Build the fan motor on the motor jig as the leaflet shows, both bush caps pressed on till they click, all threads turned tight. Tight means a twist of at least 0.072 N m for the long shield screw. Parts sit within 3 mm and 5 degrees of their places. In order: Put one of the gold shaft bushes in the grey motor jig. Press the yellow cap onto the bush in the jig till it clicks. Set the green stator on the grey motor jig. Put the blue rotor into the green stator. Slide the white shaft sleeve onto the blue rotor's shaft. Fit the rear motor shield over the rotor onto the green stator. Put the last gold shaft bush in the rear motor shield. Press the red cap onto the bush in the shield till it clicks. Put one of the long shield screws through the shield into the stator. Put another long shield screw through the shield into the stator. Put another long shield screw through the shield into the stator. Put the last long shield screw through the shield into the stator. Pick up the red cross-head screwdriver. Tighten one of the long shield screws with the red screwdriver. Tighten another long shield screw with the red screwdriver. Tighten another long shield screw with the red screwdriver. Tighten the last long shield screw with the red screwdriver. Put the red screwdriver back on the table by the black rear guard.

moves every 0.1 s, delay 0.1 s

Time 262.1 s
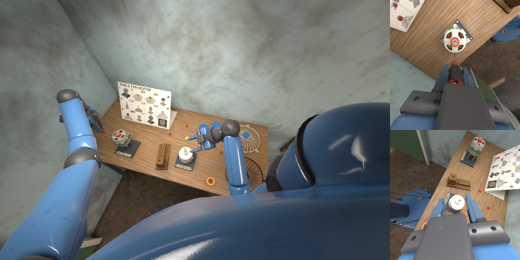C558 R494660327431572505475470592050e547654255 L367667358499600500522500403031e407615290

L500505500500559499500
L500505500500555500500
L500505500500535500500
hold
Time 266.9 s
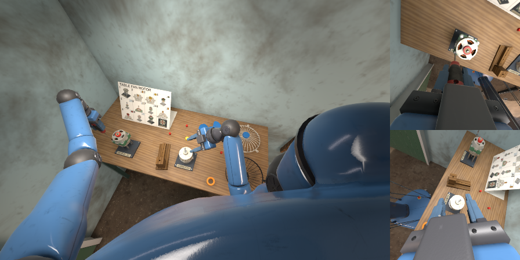C558 R494660328431572505475470592050e547654255 L367667358500600500599500483031e407615290

hold
hold
hold
L500505499500520499500
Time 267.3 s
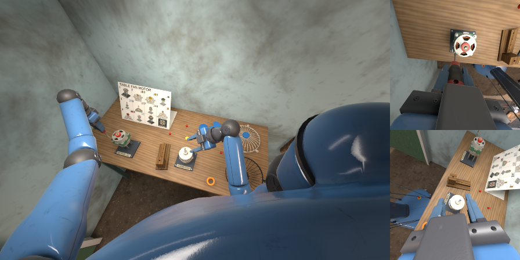C558 R494660327431572505475470592050e547654255 L367667358500600500594500465031e407615290

L500505499500537499500
L500505500500542500500
L501505500500541500500
L501505500500527500500
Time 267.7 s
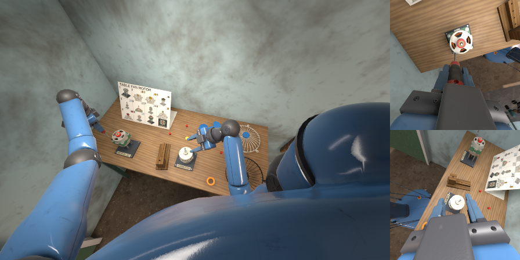C558 R494660327431572505475470592050e547654255 L367667358500600500571500430031e407615290

hold
L500505500
hold
hold
L500504500499500499500
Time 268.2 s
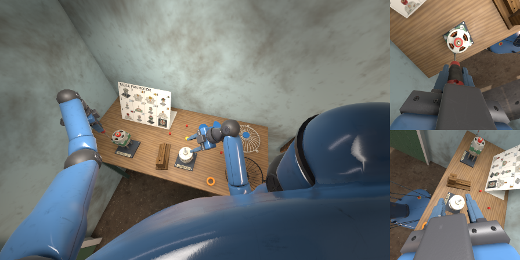C558 R494660327431572505475470592050e547654255 L367667358500600500555501416031e407615289

L500502500499498499500
L501499499500498500500
L501495499500496500500
L499494502500477500500
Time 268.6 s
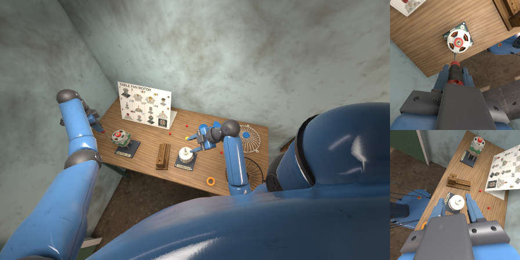C558 R494660327431573505475470592050e548654254 L367667358500600500557500418031e408616289

L497496504500456500500
L496497508501448500500
L495496513502446500500
L497497517502446500500
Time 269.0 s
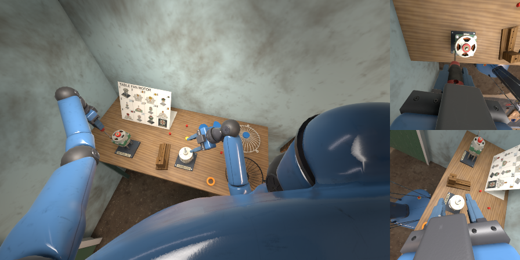C558 R494660327431572505475470592050e547654255 L366666361500600501596501470031e406612291

L500498520502446500500
L506499519503446500500
L511499517504446500500
L514500513503446499500
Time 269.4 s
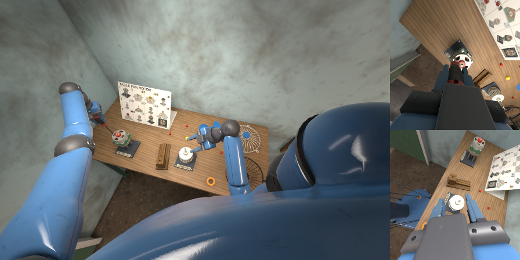C558 R494660327431573505475470592050e548654254 L366665368499600503591500542031e406604296

L514500510503446498500
L510500506502446498500
L506500503501446497500
L503500502502446497500
